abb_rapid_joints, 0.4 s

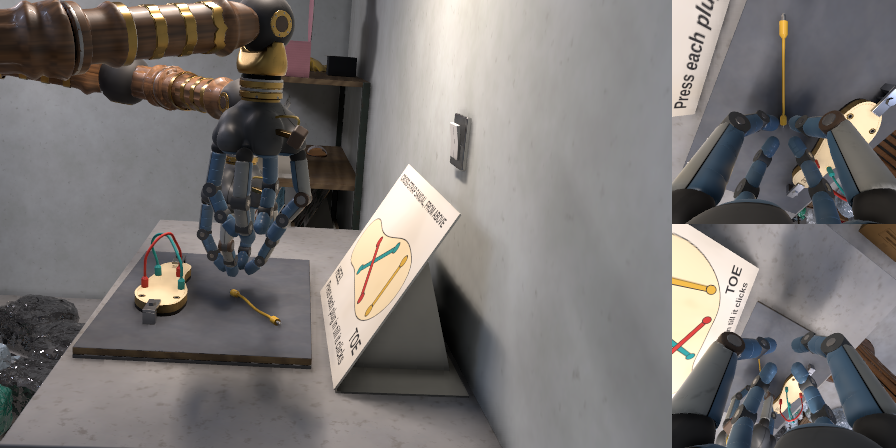R joints 32 90 -82 71 87 -98 -126, 833 -219 211, 0 0 -100, -97 26 0, 38, tips 0 -29 179, 28 0 179, 0 29 179, -29 0 179. L joints 18 82 -88 73 82 -89 132, 793 18 83, 0 -2 -100, -22 -97 2, 28, tips 0 24 179, 24 0 179, 0 -24 179, -23 0 179. Torso joints 319. Camera 885 -1252 468, 6 97 -23, 100 -4 7
T_ROB_R: MoveAbsJ [32.0,90.1,-81.7,71.3,87.2,-97.7,-125.9], vmax, fine, tool0;
T_ROB_R: g_MoveTo 37.6;
T_ROB_R: Set_thumb [0.0,-28.5,178.7];
T_ROB_R: Set_index [28.4,-0.1,179.0];
T_ROB_R: Set_middle [-0.1,28.7,179.0];
T_ROB_R: Set_ring [-28.8,0.1,178.7];
T_ROB_L: MoveAbsJ [18.1,82.1,-87.6,73.3,81.9,-88.9,132.1], vmax, fine, tool0;
T_ROB_L: g_MoveTo 27.6;
T_ROB_L: Set_thumb [0.0,23.6,178.9];
T_ROB_L: Set_index [23.7,0.0,178.8];
T_ROB_L: Set_middle [0.0,-23.6,178.8];
T_ROB_L: Set_ring [-23.2,-0.1,178.6];
Set_torso [319.3];

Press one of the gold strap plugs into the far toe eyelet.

T_ROB_R: MoveAbsJ [32.0,90.1,-81.7,71.2,87.2,-97.7,-125.9], vmax, fine, tool0;
T_ROB_R: g_MoveTo 37.4;
T_ROB_R: Set_index [28.5,-0.1,178.9];
T_ROB_R: Set_middle [0.1,28.3,178.7];
T_ROB_R: Set_ring [-28.9,0.1,178.7];
T_ROB_L: MoveAbsJ [17.3,81.7,-88.0,72.3,81.2,-88.9,132.2], vmax, fine, tool0;
T_ROB_L: g_MoveTo 28.0;
T_ROB_L: Set_thumb [0.0,24.2,178.9];
T_ROB_L: Set_index [24.0,-0.1,179.0];
T_ROB_L: Set_middle [0.0,-23.6,179.2];
T_ROB_L: Set_ring [-23.5,-0.1,178.8];
